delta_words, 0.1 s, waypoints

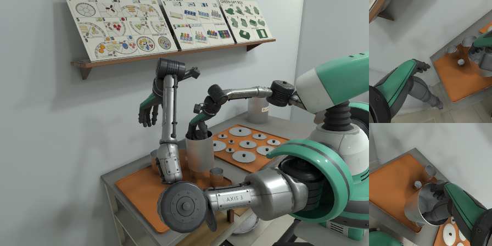R 36 410 811, 8 99 -8, -73 11 68, 70, tips 17 14 128, 21 103 125, 2 95 130, -11 87 119, -18 34 62. L -97 269 654, 0 100 0, 64 0 -77, 96, tips 15 12 123, 21 -106 124, 4 -106 125, -13 -107 122, -28 -104 102. Base. Camera 664, -3 37 93, 100 7 0

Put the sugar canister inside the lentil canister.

R right 51 up 31 away 80 cw 5 open 26t508465492i500500500m497515496r499510498l500500500 L up 1 tipaway 0 B500500500
